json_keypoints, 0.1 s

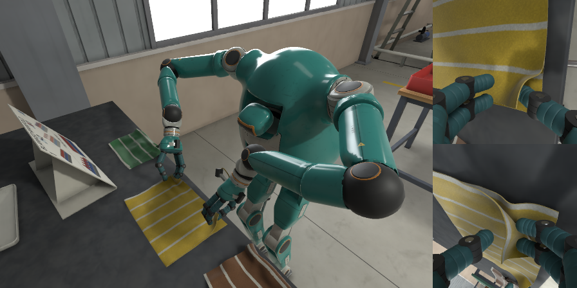R 431 -132 886, 43 53 -73, -86 0 -51, 22, tips 0 -20 145, 12 19 146, -12 19 146. L 406 110 884, 50 -17 -85, -86 -1 -50, 22, tips 0 20 145, 12 -19 146, -12 -19 146. Base. Camera 667 527 1513, -45 -67 -59, -81 58 -4
{"right": {"points": [378.9, -195.3, 973.1, 448.9, -131.6, 896.5, 412.7, -131.7, 874.9], "thumb": [0.0, -20.2, 145.3], "index": [11.5, 19.1, 146.2], "middle": [-11.5, 19.1, 146.4]}, "left": {"points": [346.5, 130.4, 986.3, 388.0, 109.7, 873.6, 424.2, 110.2, 894.7], "thumb": [0.0, 20.0, 145.1], "index": [11.5, -18.8, 146.2], "middle": [-11.5, -19.4, 146.4]}, "base": [0.0, 0.0, 0.000]}

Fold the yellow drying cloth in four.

{"right": {"points": [371.8, -195.0, 974.7, 439.6, -132.7, 895.0, 402.5, -132.6, 874.7], "thumb": [0.0, -20.9, 145.0], "index": [11.5, 19.6, 146.0], "middle": [-11.5, 19.2, 146.3]}, "left": {"points": [343.6, 130.9, 988.5, 380.4, 110.2, 874.3, 417.4, 110.6, 893.8], "thumb": [0.0, 19.8, 145.1], "index": [11.5, -18.5, 146.2], "middle": [-11.5, -19.6, 146.5]}}
